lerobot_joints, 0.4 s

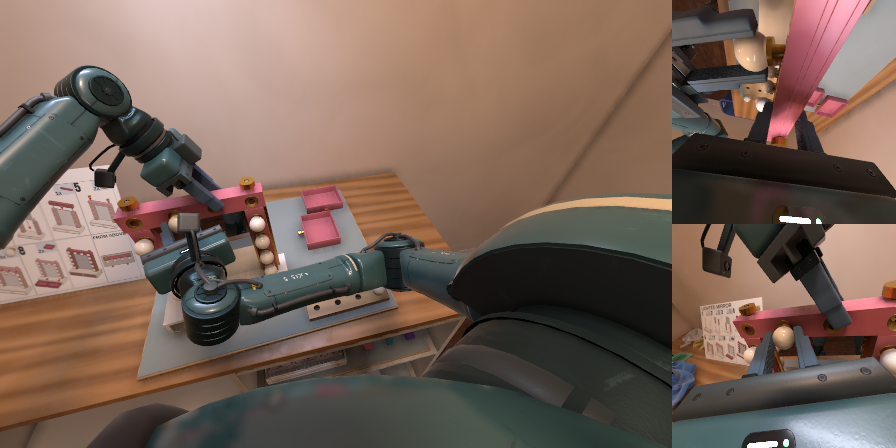R joints 44 17 -73 113 -34 -84 -106, 519 -11 285, 100 1 -9, 1 -100 -1, 28. L joints 81 -1 -62 52 87 -91 123, 543 -85 298, -12 -43 -90, 96 -30 2, 31. Torso joints 432. Base. Head -35 44. Camera 96 -46 604, 59 -41 -69, -57 -82 0
{"right_j1.pos": 44.1, "right_j2.pos": 17.2, "right_j3.pos": -73.2, "right_j4.pos": 113.3, "right_j5.pos": -34.1, "right_j6.pos": -84.5, "right_j7.pos": -105.7, "right_grip.pos": 25, "left_j1.pos": 81.2, "left_j2.pos": -1.3, "left_j3.pos": -61.7, "left_j4.pos": 51.9, "left_j5.pos": 86.6, "left_j6.pos": -91.4, "left_j7.pos": 123.3, "left_grip.pos": 29, "t1.pos": 432.1, "forward.pos": 0.0, "left.pos": 0.0, "turn_left.pos": 0.0, "pan.pos": -35.0, "tilt.pos": 44.1}

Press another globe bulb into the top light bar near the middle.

{"right_j1.pos": 44.5, "right_j2.pos": 7.7, "right_j3.pos": -72.6, "right_j4.pos": 103.9, "right_j5.pos": -39.8, "right_j6.pos": -95.2, "right_j7.pos": -105.7, "right_grip.pos": 0, "left_j1.pos": 80.2, "left_j2.pos": -1.5, "left_j3.pos": -62.5, "left_j4.pos": 51.9, "left_j5.pos": 86.4, "left_j6.pos": -91.6, "left_j7.pos": 122.4, "left_grip.pos": 0, "t1.pos": 431.3, "forward.pos": 0.0, "left.pos": -0.1, "turn_left.pos": 0.0, "pan.pos": -35.0, "tilt.pos": 44.1}
